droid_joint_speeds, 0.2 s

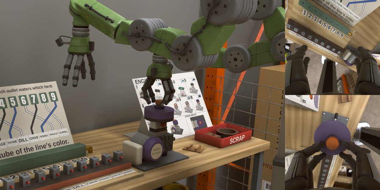R joints 2 -38 96 48 130 135 -47, 444 -213 232, 0 0 -100, -99 10 0, 39, tips 18 -27 147, 18 27 146, -18 26 147, -18 -26 146. L joints -15 35 54 21 125 141 -122, 628 51 331, 0 0 -100, 14 -99 0, 126, tips 18 74 147, 18 -74 147, -18 -74 147, -18 74 147. Torso joints 836. Base. Camera -260 1416 635, 42 -88 -21, -90 -44 5

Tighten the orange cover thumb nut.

[0.02, -0.17, -0.01, 0.20, -0.05, 0.07, -2.27, 0.70, 0.000, 0.000, 0.000, 0.000, 0.000, 0.000, 0.000, 0.000, 0.000, 0.000, 0.000, 0.000, 0.00, 0.01, -0.01, 0.00, 0.00, 0.00, 0.00, 0.00, 0.000, 0.000, 0.000, 0.000, 0.000, 0.000, 0.000, 0.000, 0.000, 0.000, 0.000, 0.000, 0.000, 0.000, 0.000, 0.00]
